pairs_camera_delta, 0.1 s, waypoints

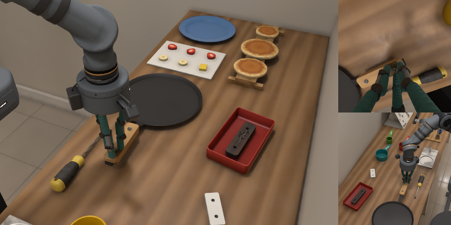R -129 79 799, 0 76 65, -10 65 -75, 19. Camera 647, 1 -76 -65

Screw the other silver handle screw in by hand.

position x=+1 y=-1 z=-1 rotation rx=+0.0 ry=+0.2 rz=+0.2 grip=-12
